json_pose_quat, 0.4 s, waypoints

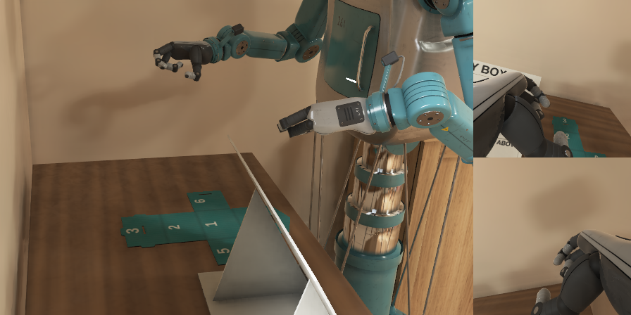R 480 -173 233, 47 77 -43, 88 -38 28, 28, tips 17 16 108, 17 74 108, 6 43 74. L 377 281 262, 24 -82 -53, -97 -25 -5, 29, tips 16 -15 108, 16 -76 108, 6 -44 74. Base. Camera 830 1206 633, -32 -86 -39, -94 33 5
{"right": {"position": [0.480, -0.173, 0.233], "rotation": [0.184, -0.664, -0.525, -0.500], "gripper": 0.028, "thumb": [0.017, 0.016, 0.108], "index": [0.017, 0.074, 0.108], "middle": [0.006, 0.043, 0.074]}, "left": {"position": [0.377, 0.281, 0.262], "rotation": [0.282, 0.684, -0.543, 0.397], "gripper": 0.029, "thumb": [0.016, -0.015, 0.108], "index": [0.016, -0.076, 0.108], "middle": [0.006, -0.044, 0.074]}, "base": [0.000, 0.000, 0.000]}

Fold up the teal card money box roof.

{"right": {"position": [0.477, -0.136, 0.220], "rotation": [0.151, -0.593, -0.649, -0.452], "gripper": 0.020, "thumb": [0.017, 0.023, 0.106], "index": [0.018, 0.069, 0.107], "middle": [0.006, 0.044, 0.074]}, "left": {"position": [0.392, 0.232, 0.256], "rotation": [0.203, 0.686, -0.610, 0.340], "gripper": 0.027, "thumb": [0.016, -0.018, 0.106], "index": [0.016, -0.075, 0.107]}}
